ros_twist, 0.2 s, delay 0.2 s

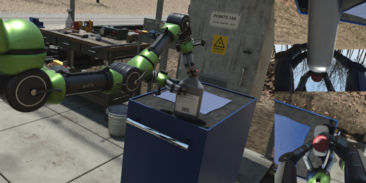R 840 -319 1131, 15 -36 -92, -92 -40 1, 30, tips 0 -23 144, 12 24 146, -12 24 146. L 834 -297 1043, 25 -95 -18, 97 26 0, 49, tips 0 33 145, 12 -34 146, -12 -34 146. Camera -268 -878 1428, 75 58 -32, 64 -76 10

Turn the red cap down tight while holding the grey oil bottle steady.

right_twist: {linear: {x: 0.002, y: 0.002, z: 0.000}, angular: {x: -0.01, y: -0.01, z: -0.02}}
right_gripper: {position: 0.016}
right_thumb: {thumb_x: 0.000, thumb_y: 0.000, thumb_z: 0.000}
right_index: {index_x: 0.000, index_y: 0.000, index_z: 0.000}
right_middle: {middle_x: 0.000, middle_y: 0.000, middle_z: 0.000}
left_twist: {linear: {x: 0.000, y: 0.001, z: 0.000}, angular: {x: 0.00, y: 0.00, z: 0.00}}
left_gripper: {position: 0.034}
left_thumb: {thumb_x: 0.000, thumb_y: 0.000, thumb_z: 0.000}
left_index: {index_x: 0.000, index_y: 0.000, index_z: 0.000}
left_middle: {middle_x: 0.000, middle_y: 0.000, middle_z: 0.000}
